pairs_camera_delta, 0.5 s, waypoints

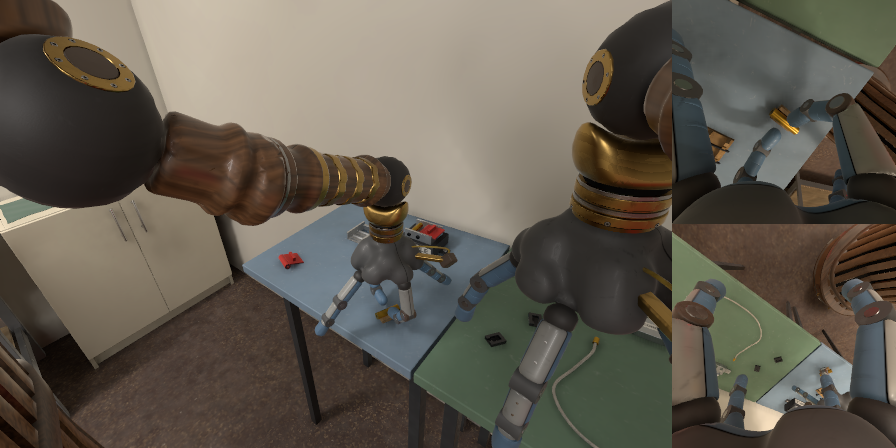R 234 147 359, 9 86 50, -64 -34 69, 195, tips 0 -110 179, 109 0 179, 0 109 179, -109 0 179. L 106 173 698, 9 86 50, 40 43 -81, 20, tips 0 20 163, 145 0 159, 0 -20 163, -145 0 158. Camera 529, -10 -86 -50

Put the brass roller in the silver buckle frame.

R: position x=+0 y=+0 z=+0 | L: position x=+1 y=+6 z=+3 rotation rx=-0.1 ry=-0.6 rz=-0.7 grip=-5 thumb thumb_x=+0 thumb_y=-3 thumb_z=+0 index index_x=+1 index_y=+0 index_z=-1 middle middle_x=+0 middle_y=+4 middle_z=-1 ring ring_x=+0 ring_y=+0 ring_z=+0
